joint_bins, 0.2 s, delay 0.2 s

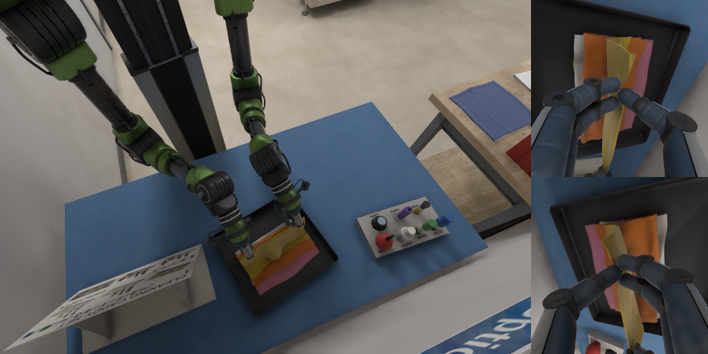R joints -23 6 104 -25 -56 -150, 604 -64 954, 33 1 -94, -94 5 -33, 0, tips 0 -7 143, 12 6 145, -12 7 145. L joints -18 4 106 -23 -56 -153, 601 101 954, 32 0 -95, 94 9 32, 0, tips 0 7 143, 12 -8 145, -12 -7 145. Torso joints 688. Base. Camera 786 -84 1738, -42 22 -88, 51 86 -3

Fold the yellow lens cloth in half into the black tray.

127 124 127 126 132 132 1 128 128 128 128 128 128 128 128 128 126 124 127 124 132 132 0 128 128 128 128 128 128 128 128 128 128 128 128 128
